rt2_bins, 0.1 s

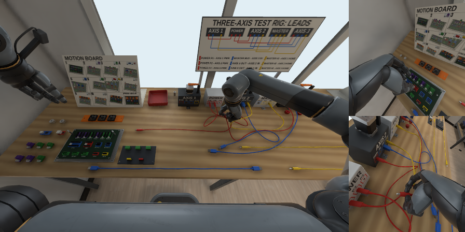R 520 -263 67, 20 32 -93, -23 -91 -36, 0, tips 16 36 107, 25 56 109, 6 45 63, -14 43 57. L 422 401 284, -1 -25 -97, -41 -88 23, 20, tips 16 -28 124, 25 -65 124, 6 -65 124, -13 -41 66. Base. Camera 126 1 559, 62 0 -78, 1 -100 0

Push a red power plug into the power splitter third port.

0 130 125 126 129 129 122 254 128 128 128 128 128 128 128 128 128 128 128 128 128 128 128 128 128 128 203 128 128 128 128 128 128 128 128 128 128 128 128 128 128 128
